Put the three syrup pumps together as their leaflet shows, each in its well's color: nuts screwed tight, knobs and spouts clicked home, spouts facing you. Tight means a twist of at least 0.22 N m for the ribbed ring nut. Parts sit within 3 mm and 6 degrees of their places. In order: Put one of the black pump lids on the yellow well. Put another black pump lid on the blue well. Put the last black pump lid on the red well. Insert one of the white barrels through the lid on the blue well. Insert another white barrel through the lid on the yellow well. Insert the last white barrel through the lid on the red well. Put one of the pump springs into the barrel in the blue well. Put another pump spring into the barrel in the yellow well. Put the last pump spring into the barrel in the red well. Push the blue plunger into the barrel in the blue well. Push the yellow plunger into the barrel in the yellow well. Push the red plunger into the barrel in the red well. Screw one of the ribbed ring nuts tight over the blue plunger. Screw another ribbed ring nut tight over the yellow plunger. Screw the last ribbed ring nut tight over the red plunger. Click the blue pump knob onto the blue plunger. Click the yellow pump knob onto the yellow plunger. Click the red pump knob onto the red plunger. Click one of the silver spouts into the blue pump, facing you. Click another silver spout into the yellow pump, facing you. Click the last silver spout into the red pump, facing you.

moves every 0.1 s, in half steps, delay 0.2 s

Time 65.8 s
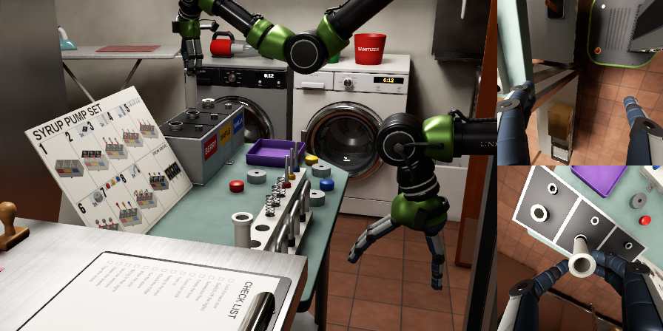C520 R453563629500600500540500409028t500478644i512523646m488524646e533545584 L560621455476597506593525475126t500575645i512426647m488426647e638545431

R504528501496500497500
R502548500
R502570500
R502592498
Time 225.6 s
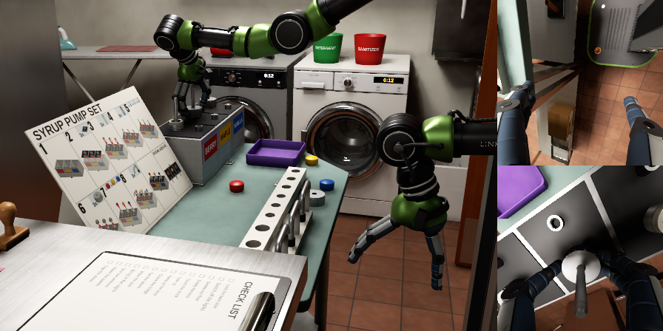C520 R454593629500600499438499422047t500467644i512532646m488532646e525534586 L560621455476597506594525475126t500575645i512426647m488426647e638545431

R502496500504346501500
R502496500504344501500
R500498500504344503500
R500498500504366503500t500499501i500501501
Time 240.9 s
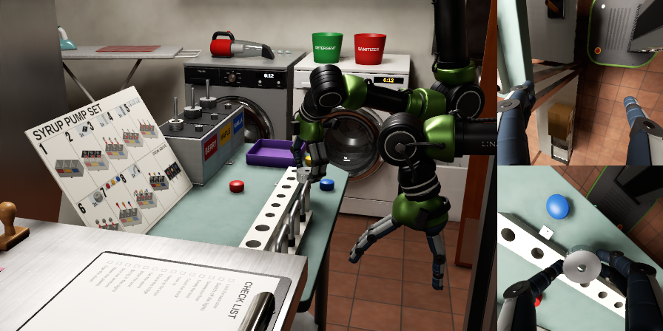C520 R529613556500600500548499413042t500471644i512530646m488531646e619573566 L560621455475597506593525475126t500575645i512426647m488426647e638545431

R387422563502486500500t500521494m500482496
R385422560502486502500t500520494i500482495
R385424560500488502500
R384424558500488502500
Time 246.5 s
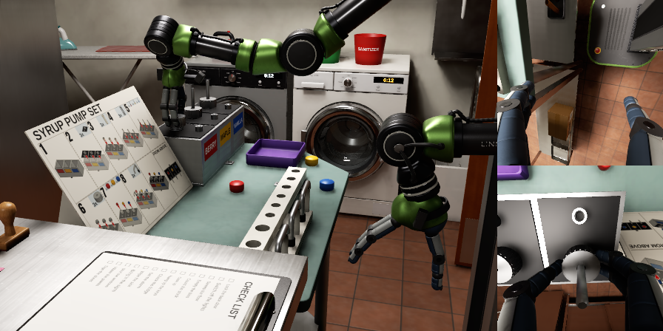C520 R446591599499600499470498405043t500469645i512530646m488530646e526542570 L560621455475597506593525475126t500575645i512426647m488426647e638545431

R502498502500418500500t500496500i500502500m500502500
R502498502500374500500m500502500
R502496502502354500500
R502496502502348500500i500501500
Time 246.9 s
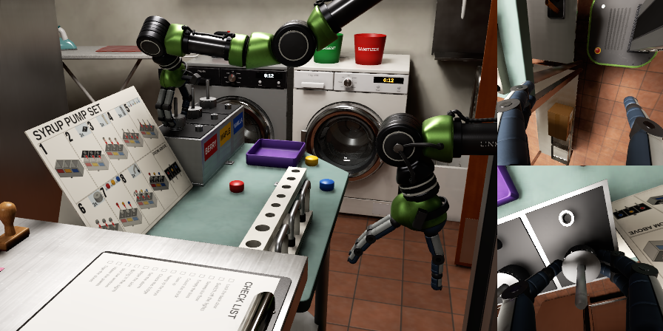C520 R446591599500600499460499408049t500467645i512532646m488533646e524540570 L560621455476597506594525475126t500575645i512426647m488426647e638545431

R502496502504354501500t500504501i500497501m500496501
R502498502504392503500t500505500i500496500m500496500
R502498502504444503500t500521495i500484497m500484497
R502500500502518502500t500533487i500475492m500474492
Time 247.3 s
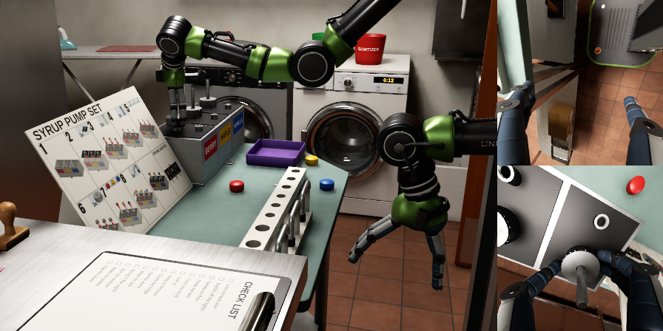C520 R446591599501600499536499407050t500466645i512533646m488534646e535551569 L560621455475597506593525475126t500575645i512426647m488426647e638545431

R502500500500582500500t500528489i500478493m500477493
R504500499500624500500t500525491i500479494m500478494
R504498499500646500500t500521494i500482496m500481496
R504498499502654500500t500519495i500484496m500482496
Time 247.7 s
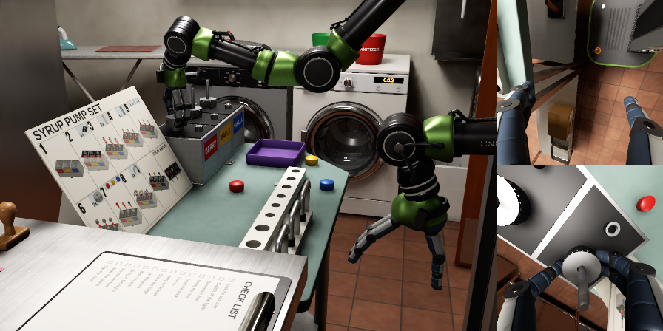C520 R446591599500600500545500411042t500471644i512529646m488531646e537553569 L560621455476597506594525475126t500575645i512426647m488426647e638545431

R504498501502650498500t500514497i500488498m500487498
R504498501504612499500t500505499i500496499m500495499
R504496503502558498500t500499500i500501500m500501500
R502496502502482498500t500498500i500502500m500502500
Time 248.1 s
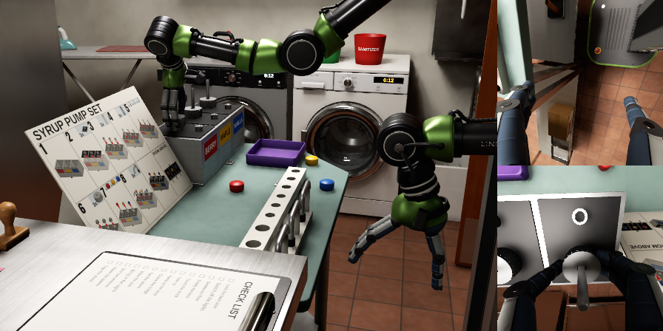C520 R446591599499600499469499405043t500470644i512530646m488531646e526542570 L560621455475597506593525475126t500575645i512426647m488426647e638545431

R502498502500418500500t500497500i500503500m500503500
R502498500500376500500
R504498501500356500500m500501500
R502496500502348500500
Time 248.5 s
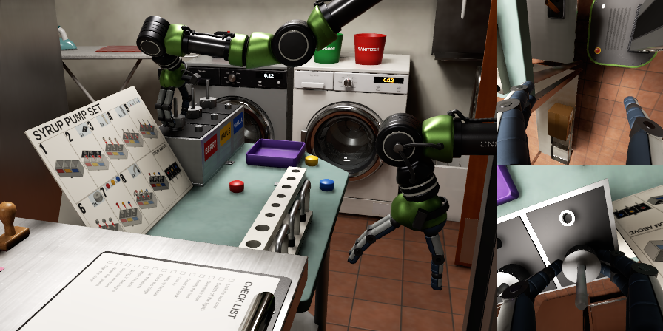C520 R446591599500600500460500408048t500467645i512533646m488534647e524539570 L560621455476597506594525475126t500575645i512426647m488426647e638545431

R502496502504352501500t500503501i500496500m500496500
R502498502504390503500t500505500
R502498502504444503500t500520495i500484497m500484497
R502500500502520502500t500534486i500474492m500474492
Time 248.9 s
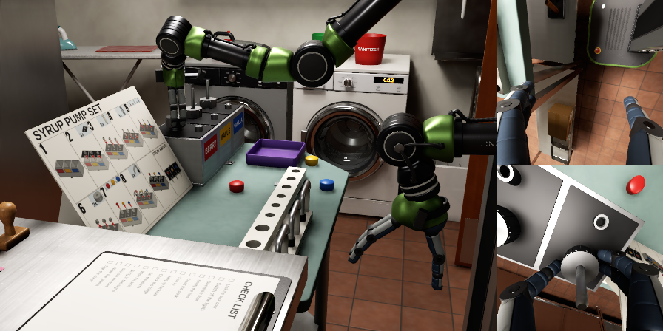C520 R446591599501600499536499407050t500466645i512533646m488534647e535551569 L560621455475597506593525475126t500575645i512426647m488426647e638545431

R502500498500582500500t500531487i500477492
R502500498500626500500t500528490i500479494m500476493
R502498498500646500500t500523493i500482495m500479495
R502498498502654500500t500521494i500484496m500481495
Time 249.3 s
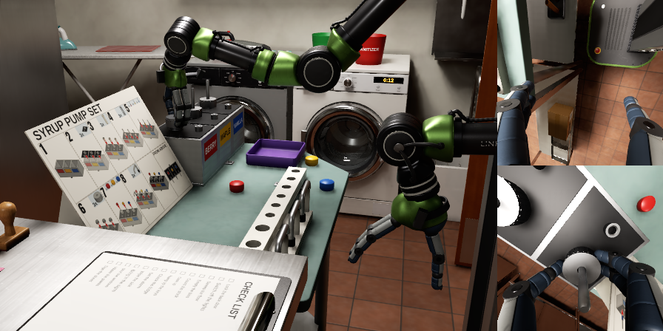C520 R446592599500600500545499411042t500471644i512529646m488531646e537553570 L560621455475597506593525475126t500575645i512426647m488426647e638545431

R502498500504650499500t500515496i500488497m500486497
R504498501504612499500t500505499i500496499m500495499
R504496503504562499500t500499500i500501500m500501500
R501496504502492498500t500499500i500502500m500502500
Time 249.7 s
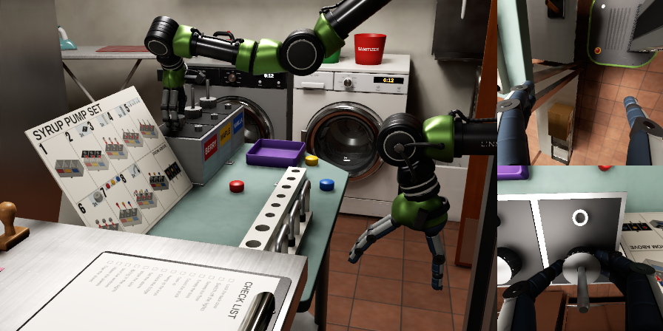C520 R446592599499600498470498405043t500470644i512529646m488531646e526542570 L560621455475597506593525475126t500575645i512426647m488426647e638545431

R501496504500434500500t500498500i500503500m500503500
R502496502500396500500t500498500
R504498501500376500500m500501500
R504498501502370500500
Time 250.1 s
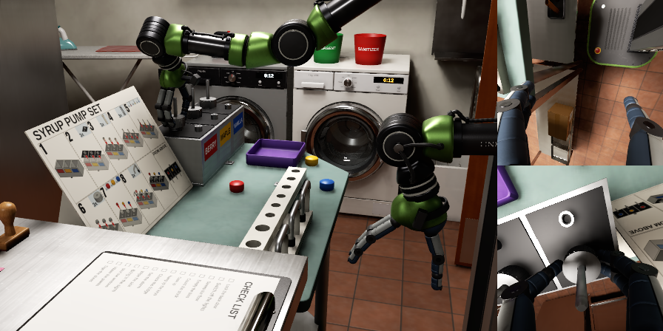C520 R446591599500600500458500409048t500468644i512532646m488534646e524539570 L560621455476597506594525475126t500575645i512426647m488426647e638545431

R502498500502368500500
R502498500502368500500t500499500i500501500
R502498500502374502500t500499501i500497500m500496500
R502498502502408502500m500495500
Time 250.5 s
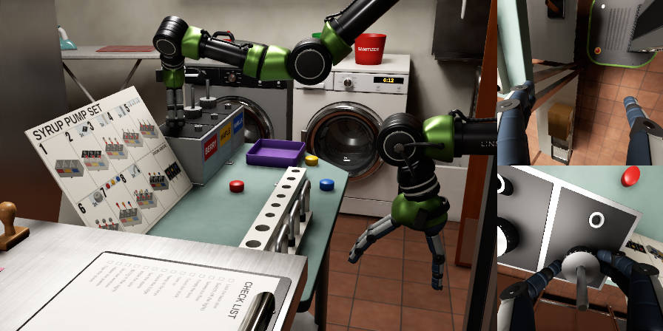C520 R446591599500600499524499403050t500466644i512533646m488535646e534550569 L560621455475597506593525475126t500575645i512426647m488426647e638545431

R502498502502452502500i500501501m500499501
R502498502502516502500t500513498i500492499m500492499
R502500500500570500500t500530490i500479494m500479494
R502500498500606500500t500537484i500471490m500471490
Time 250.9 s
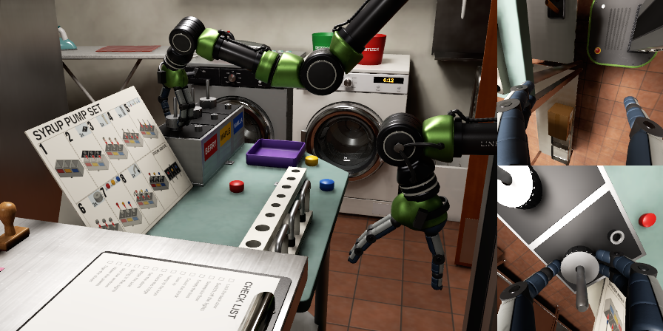C520 R446591599500600500571500429049t500465645i512531646m488532647e540555570 L560621455476597506593525475126t500575645i512426647m488426647e638545431

R502500498500624500500t500531488i500477493m500474492
R504498499502632500500t500527491i500478494m500476493
R504498501502634500500t500523493i500481495m500480495
R504498501502636498500t500520495i500483496m500482496
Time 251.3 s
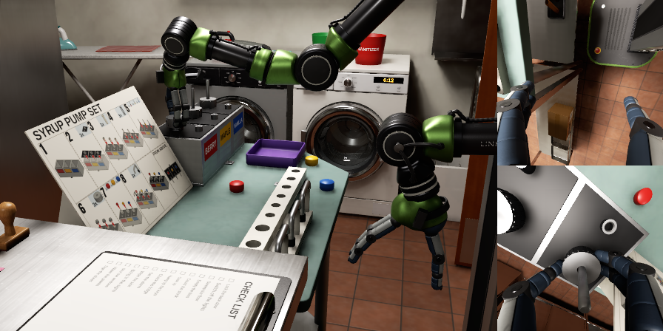C520 R446592599500600499535499406042t500470644i512529646m488531646e536551569 L560621455476597506593525475126t500575645i512426647m488426647e638545431

R504498501502628498500t500515496i500488497m500487497
R504498503502594498500t500505499i500496499m500495499
R504496503502548498500t500499500i500501500m500501500
R502496502502478498500t500498500i500502500m500502500
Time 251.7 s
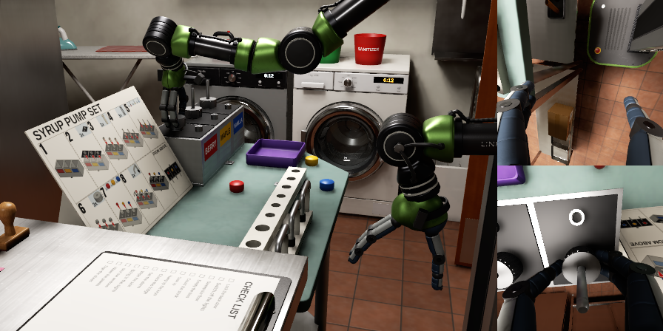C520 R446592599499600499465499406043t500470644i512529646m488531646e525541570 L560621455475597506593525475126t500575645i512426647m488426647e638545431

R502496502500418500500t500497500i500502500m500503500
R502498500500374500500i500502500m500502500
R504498501500354500500
R502498500502348500500
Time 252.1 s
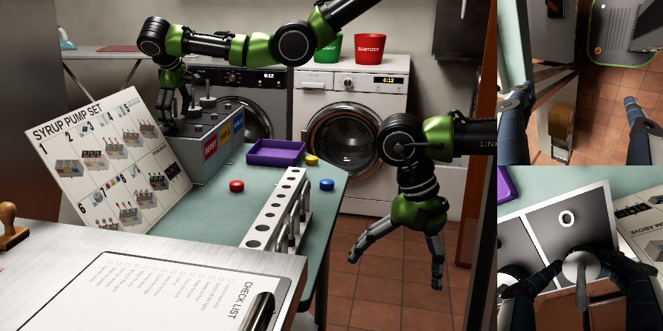C520 R446592599500600499460499408048t500467644i512532646m488534647e524539570 L560621455476597506594525475126t500575645i512426647m488426647e638545431

R502498500504346501500
R500498500504344503500
R500496500504352503500t500499501i500497500m500496500
R500496502501390504500m500495500
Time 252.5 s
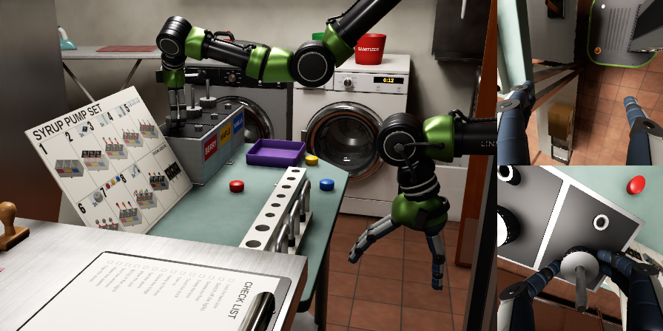C520 R446592599501600498537498407051t500465644i512533646m488535647e535551569 L560621455475597506593525475126t500575645i512426647m488426647e638545431

R502498502501444504500t500504500m500497500
R502500502500518502500t500521495i500486497m500486497
R504500501500582500500t500537485i500473491m500473491
R504500501500626500500t500536484i500472490m500471490
